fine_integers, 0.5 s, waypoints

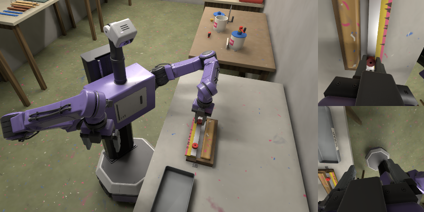R 360 -280 227, 0 0 -100, -72 -69 0, 94. L 424 206 57, 0 -1 -100, -90 -44 0, 26. Base. Camera 822 -431 871, -53 48 -70, 66 75 1
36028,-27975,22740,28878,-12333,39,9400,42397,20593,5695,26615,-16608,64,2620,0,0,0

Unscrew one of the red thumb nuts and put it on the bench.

36059,-27990,22729,28878,-12334,36,9400,42403,20589,6253,29746,-10019,57,0,-6,0,0
